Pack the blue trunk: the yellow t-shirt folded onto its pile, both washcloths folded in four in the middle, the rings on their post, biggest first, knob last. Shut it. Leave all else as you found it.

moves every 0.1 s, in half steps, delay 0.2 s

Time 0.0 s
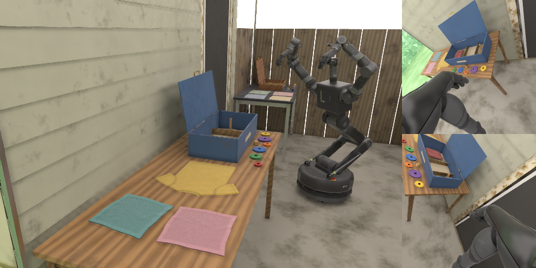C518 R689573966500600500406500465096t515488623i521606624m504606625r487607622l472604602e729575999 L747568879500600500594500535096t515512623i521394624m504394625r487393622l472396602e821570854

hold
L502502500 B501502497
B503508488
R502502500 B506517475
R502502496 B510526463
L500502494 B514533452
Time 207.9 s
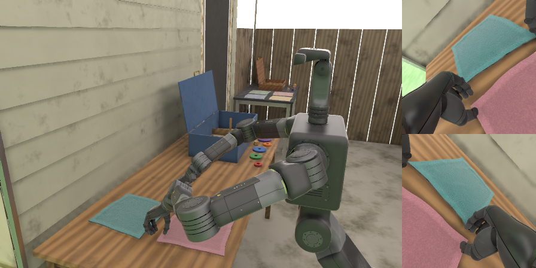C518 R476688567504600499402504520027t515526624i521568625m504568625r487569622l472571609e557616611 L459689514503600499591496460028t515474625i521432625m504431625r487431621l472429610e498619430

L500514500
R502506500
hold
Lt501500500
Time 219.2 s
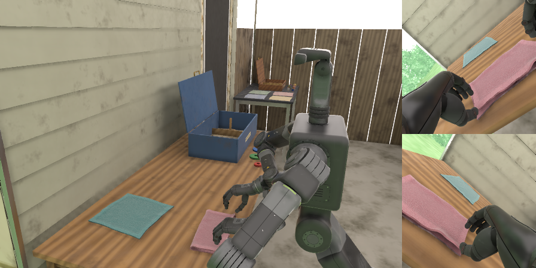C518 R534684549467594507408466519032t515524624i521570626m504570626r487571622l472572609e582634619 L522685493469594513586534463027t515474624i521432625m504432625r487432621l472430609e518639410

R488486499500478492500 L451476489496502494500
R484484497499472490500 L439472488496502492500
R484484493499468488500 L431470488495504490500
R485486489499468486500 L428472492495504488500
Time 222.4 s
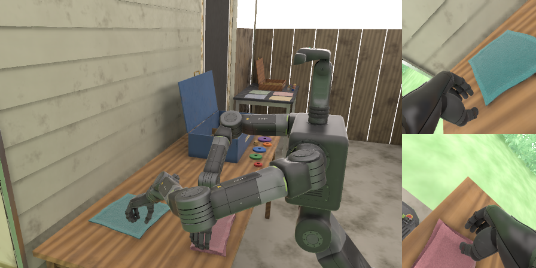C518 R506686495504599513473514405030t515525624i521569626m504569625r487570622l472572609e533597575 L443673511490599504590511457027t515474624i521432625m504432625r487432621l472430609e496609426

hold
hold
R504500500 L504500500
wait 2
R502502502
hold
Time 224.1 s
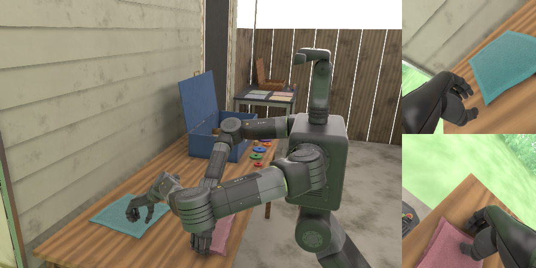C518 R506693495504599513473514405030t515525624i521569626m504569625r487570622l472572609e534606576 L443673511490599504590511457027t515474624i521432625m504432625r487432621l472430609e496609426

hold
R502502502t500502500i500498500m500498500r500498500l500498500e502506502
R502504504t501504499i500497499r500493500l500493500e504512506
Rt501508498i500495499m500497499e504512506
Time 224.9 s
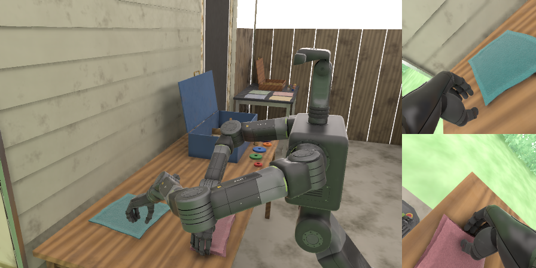C518 R507694496504599513473514405019t515531623i521564625m504566625r487563622l472565609e535609578 L443673511490599504590511457027t515474624i521432625m504432625r487432621l472430609e496609426

R502502504t501507498i500496499m500497499r500498500l500497500
R502502504i500496499r500497500l500497500
R504502504t500505499m500497500
Ri500497500m500498500r500498500l500498500
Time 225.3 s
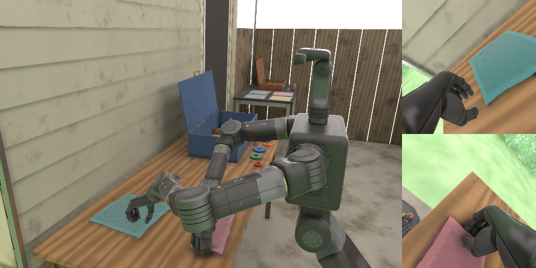C518 R507694496504599513473514405007t516539622i521559624m504563624r487561622l472563609e535609578 L443673511490599504590511457027t515474624i521432625m504432625r487432621l472430609e496609426

R502504504m500498500r500498500
R502504504t501505499i500496500m500497500r500498500l500498500
R502504506r500497500l500498500
Rt501505499i499495499l500498500
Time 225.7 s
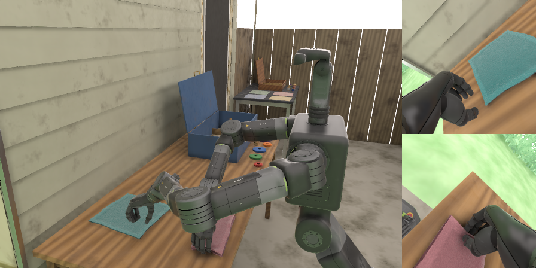C518 R507694497504599513473514405004t516540622i521558624m504561624r487559622l472560609e535608579 L443673511490599504590511457027t515474624i521432625m504432625r487432621l472430609e496609426

R504504506t501506498i499495498m500497499r500497500l500497500
Ri499494498m500497499
hold
hold
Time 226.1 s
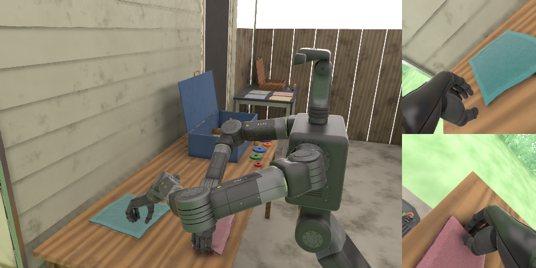C518 R507694497504599513473513405002t516541622i521557624m504559624r487556622l472557609e535608579 L443673511490599504590511457027t515474624i521432625m504432625r487432621l472430609e496609426

R502498504t501506498
R502490506r500499499
R503480510498500502500
R505472514496500502500m500498499r500499500
R507466520494500502500
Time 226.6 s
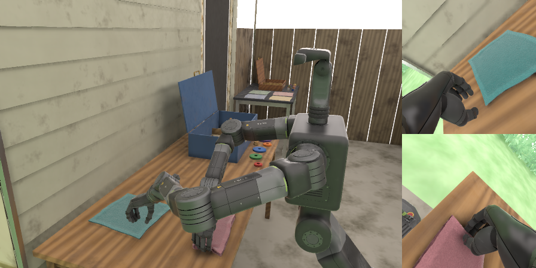C518 R507693498504599513473514405001t516541622i520557624m504558624r487555622l472556609e536608580 L443673511490599504590511457027t515474624i521432625m504432625r487432621l472430609e496609426

R509464525l500499500
R508462527494500502500
R510464529494500502500t501506498
R510466531494500502500
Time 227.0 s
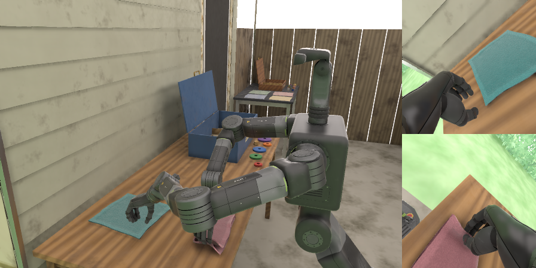C518 R508687501503599510473510404001t516542622i520557624m504558624r487554622l472556609e537604586 L443673512490599504590511457027t515474624i521432625m504432625r487432621l472430609e496609426

R510468533494500502500e518476539
R510470531
R510474529496500500500
R509482523496498500500
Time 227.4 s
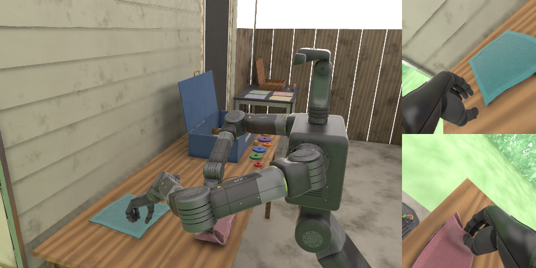C518 R510680507501600506473506404001t516542622i520557625m504558624r487554622l472555609e541600594 L443673512490599504590511457027t515474624i521432625m504432625r487432621l472430609e496609426

R505488518
hold
R504500504
hold
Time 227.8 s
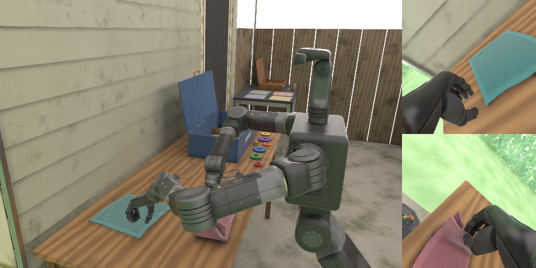C518 R511676512501600503474503404001t516542622i520557625m504558624r487554622l472555609e544598600 L443673512490599504590511457027t515474624i521432625m504432625r487432621l472430609e496609426

hold
hold
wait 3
R502494506498500500500
R505486512496500502500
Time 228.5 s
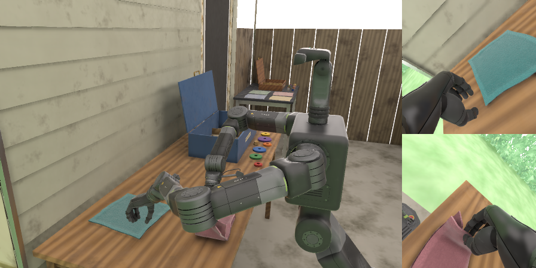C518 R511676512501600504474504404001t516542622i520557625m504558624r487554622l472555609e544598600 L443673512490599504590511457027t515474624i521432625m504432625r487432621l472430609e496609426

R507478522494502502500
R510474529492500504500
R512474537490500503500
R514476541488500503500
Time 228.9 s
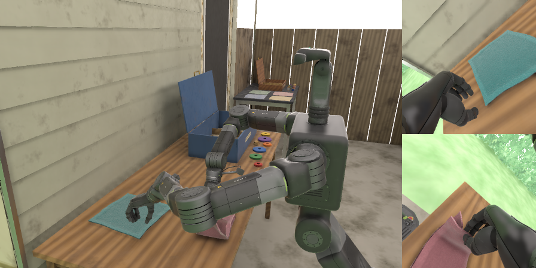C518 R512673515500600501473501404001t516542622i520557625m504558624r487554622l472555609e546597603 L443673512490599504590511457027t515474624i521432625m504432625r487432621l472430609e496609426

R513482545488500503500
R513490543488500503500
R513498543488500503500e547514543
R513508543486500503500i500494498e552524541
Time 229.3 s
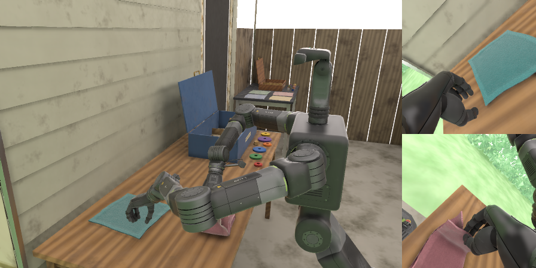C518 R514668523498600493474492404000t516542622i520557625m504558624r487554622l472555609e554597613 L443673512490599504590511457027t515474624i521432625m504432625r487432621l472430609e496609426

R513518545484500503500t501506498e556536539
R513526545484500503500
R513532545484500505500
R513534543484500505500m500498500
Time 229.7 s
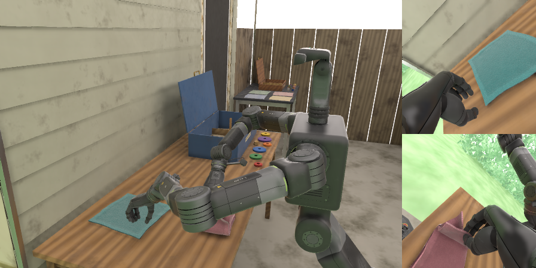C518 R516670531495598483474482405000t516542622i521557625m504558624r487554622l472555609e565602621 L443673512490599504590511457027t515474624i521432625m504432625r487432621l472430609e496609426

R514536541484500505500
R512534539484500503500r500499500
R512534539486500503500m501497499
R510536537486500505500
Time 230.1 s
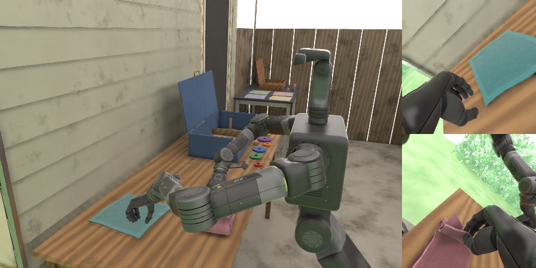C518 R519676539492596472474471408000t516542622i521557625m504558625r487554622l472555609e577613627 L443673512490599504590511457027t515474624i521432625m504432625r487432621l472430609e496609426

R510536533486500505500
R508532527488500503500
R507524520492500504500
R503518514494500502500
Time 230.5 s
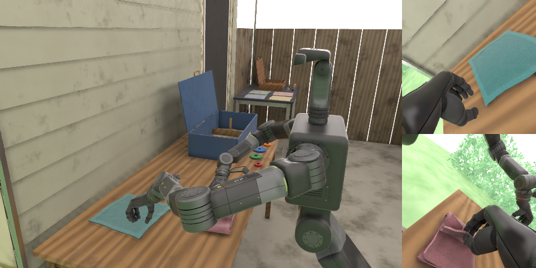C518 R520682545490592463475461411000t516542622i521557625m504557625r487553622l472555609e587622628 L443673512490599504590511457027t515474624i521432625m504432625r487432621l472430609e496609426

R504510506
hold
R502502498
hold
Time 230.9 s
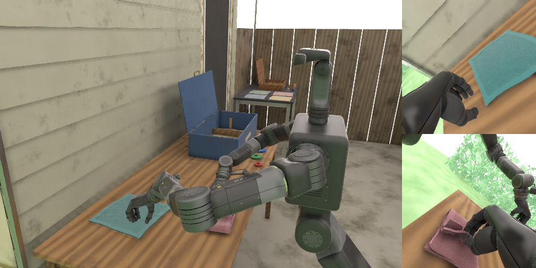C518 R521685548489591459475458413000t516542622i521557625m505557625r487553622l472555609e590626627 L443673512490599504590511457027t515474624i521432625m504432625r487432621l472430609e496609426

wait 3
R500502498
hold
R500502498
hold
hold
